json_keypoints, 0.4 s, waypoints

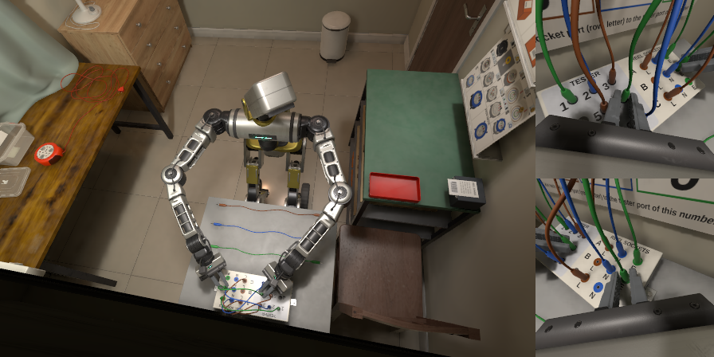R 687 -87 64, 58 51 -64, 66 -75 0, 16. L 689 78 62, 56 -52 -64, -68 -73 0, 14. Base. Camera 797 219 1265, -44 -15 -88, -16 98 -9
{"right": {"points": [617.5, -147.4, 141.3, 674.9, -72.9, 64.5, 698.9, -100.5, 64.4]}, "left": {"points": [621.2, 140.3, 138.6, 677.0, 65.1, 61.6, 700.0, 90.0, 61.5]}, "base": [0.0, 0.0, 0.000]}

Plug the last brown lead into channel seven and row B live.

{"right": {"points": [612.2, -152.5, 148.4, 670.0, -78.9, 71.2, 692.7, -105.1, 71.1]}, "left": {"points": [615.9, 144.6, 146.8, 671.2, 69.2, 69.7, 694.6, 94.4, 69.5]}, "base": [0.1, 0.0, 0.000]}
